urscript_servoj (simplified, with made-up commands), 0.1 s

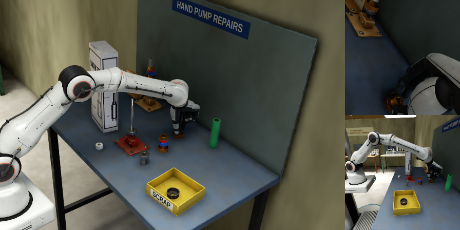R joints 13 43 68 23 49 -73, 832 -74 48, 3 2 -100, 90 43 4, 25, tips 22 43 177, 34 90 178, 9 90 178, -14 57 94, -30 56 84. Torso joints 472. Camera -286 -1073 981, 63 59 -50, 71 -70 7
servoj([0.2340, 0.7587, 1.1822, 0.4042, 0.8606, -1.2717])
rq_move(207)
set_thumb([0.022, 0.043, 0.177])
set_index([0.034, 0.090, 0.178])
set_middle([0.009, 0.090, 0.178])
set_ring([-0.014, 0.057, 0.094])
set_little([-0.030, 0.056, 0.084])
set_torso([0.472])

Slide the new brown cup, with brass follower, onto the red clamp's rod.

servoj([0.2419, 0.7837, 1.1396, 0.3909, 0.9116, -1.2668])
rq_move(159)
set_thumb([0.022, 0.027, 0.177])
set_index([0.034, 0.106, 0.178])
set_middle([0.009, 0.105, 0.178])
